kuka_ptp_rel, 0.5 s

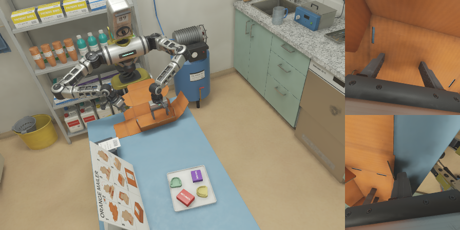R joints 68 61 -81 128 78 -67 -44, 353 -140 42, 11 35 -93, -92 -31 -22, 0. L joints 95 18 -112 86 -84 70 64, 464 53 15, 0 0 -100, -5 -100 0, 80. Torso joints 399. Base. Camera 1748 -256 1165, -72 22 -66, 38 92 -11

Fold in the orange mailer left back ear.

R: PTP_REL {A1 4.46, A2 -16.44, A3 1.24, A4 -16.76, A5 8.51, A6 -10.09, A7 8.34}
R: GRIP(0.4)
L: PTP_REL {A1 0.03, A2 0.00, A3 -0.02, A4 0.11, A5 -0.05, A6 -0.01, A7 0.11}
L: GRIP(79.8)
